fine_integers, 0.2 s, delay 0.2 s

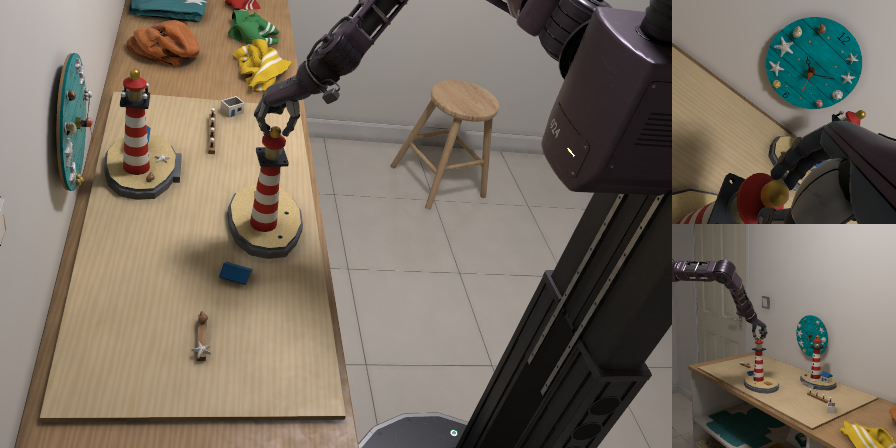R 491 -353 280, 0 0 -100, 98 -18 0, 23, tips 13 21 104, 20 57 105, 5 57 105, -8 34 55, -18 33 50. Base. Camera 669 783 1032, -22 -74 -64, -98 14 17
49111,-35309,27999,24099,20151,-74,2339,1251,2123,10426,1983,5727,10482,473,5718,10463,-802,3351,5522,-1774,3295,4964,0,0,0

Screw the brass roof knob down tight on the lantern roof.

49116,-35340,27935,24173,20087,-69,1211,1251,2623,10426,1983,5427,10482,553,5044,10472,-807,3357,5464,-1732,3334,4941,-1,-9,0
